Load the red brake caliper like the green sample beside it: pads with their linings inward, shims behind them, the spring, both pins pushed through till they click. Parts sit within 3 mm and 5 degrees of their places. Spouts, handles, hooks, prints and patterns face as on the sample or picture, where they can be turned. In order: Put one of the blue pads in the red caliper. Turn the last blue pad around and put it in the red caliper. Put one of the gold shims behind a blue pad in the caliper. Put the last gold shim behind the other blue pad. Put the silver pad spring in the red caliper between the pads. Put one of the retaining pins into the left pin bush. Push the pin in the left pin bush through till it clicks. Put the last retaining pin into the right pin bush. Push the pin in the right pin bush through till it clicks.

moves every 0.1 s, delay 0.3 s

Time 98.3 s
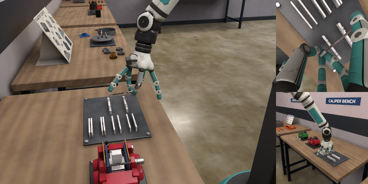C527 R494606456478595477482519596008t500487646i592470644m506510646r493509646l409471644e576470466

R525495446495500499500
R525496446495500499500
R525496446495500500500
R523496445494500500500
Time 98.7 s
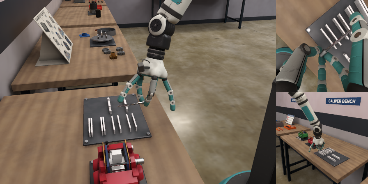C527 R505604433479593470483526595008t500487646i591470645m506510646r493509646l410471645e579463455

R522496445494499499500
R519497444495499499500
R516498445495500500500t500520487i499500500m492485490r508486490l501500500
R512499450495500500500
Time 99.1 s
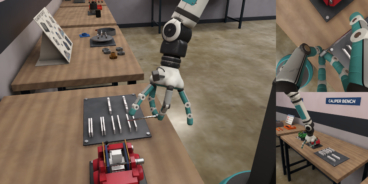C527 R514603409479591463483533593008t500487646i591470645m506510646r493509646l410471645e582461444

R509499459496500500500t500521486i499501500m492484489r509485489
R506498472497500500500t500520487m492485490r508485490
R505499483
R503499493
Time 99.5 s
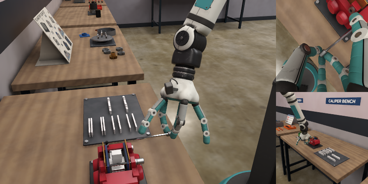C527 R519603387480589458483539590008t500487646i590471645m506510646r493509646l411471645e584462433

hold
hold
hold
hold
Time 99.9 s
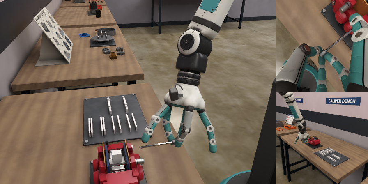C527 R520603382480588457483540590008t500487646i589471645m506510646r493509646l411471645e585462430

R500499501
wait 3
R498499501499500502500
R496500500499500503500
R495500500
